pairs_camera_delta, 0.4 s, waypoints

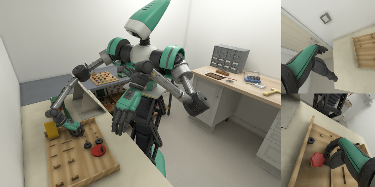R -419 269 1050, -1 87 49, 98 -8 17, 29, tips 15 24 124, 24 69 125, 6 68 125, -10 40 66, -21 39 60. L -61 109 622, -1 87 48, 55 -40 73, 96, tips 15 12 123, 21 -106 124, 4 -106 125, -13 -107 122, -28 -104 102. Base. Camera 1631, 2 -88 -48

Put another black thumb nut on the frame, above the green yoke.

R: position x=+0 y=-9 z=-5 grip=-10 thumb thumb_x=+0 thumb_y=+3 thumb_z=+0 index index_x=+0 index_y=-6 index_z=+0 middle middle_x=+0 middle_y=-8 middle_z=+0 ring ring_x=+0 ring_y=+0 ring_z=+0 little little_x=+0 little_y=+0 little_z=+0 | L: position x=+0 y=+0 z=+0 | base forward=+0 left=+0 turn_left=+0.0
